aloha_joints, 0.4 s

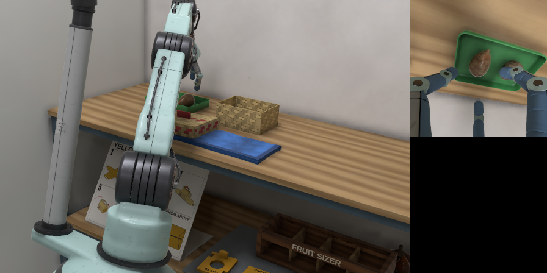R joints -35 36 37 -11 82 -43, 591 345 94, 23 8 -97, 22 97 13, 77, tips 0 -46 147, 41 23 146, -40 23 147. Torso joints 57. Base. Camera -813 -689 536, 78 53 -34, 57 -82 4
[-0.606, 0.633, 0.648, -0.196, 1.429, -0.755, 0.54, 0.000, -0.046, 0.147, 0.041, 0.023, 0.146, -0.040, 0.023, 0.147, 0.057, 0.000, 0.000, 0.000]

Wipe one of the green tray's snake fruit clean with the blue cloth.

[-0.604, 0.650, 0.620, -0.189, 1.426, -0.791, 0.54, 0.000, -0.047, 0.146, 0.040, 0.023, 0.146, -0.040, 0.023, 0.146, 0.057, 0.000, 0.000, 0.000]
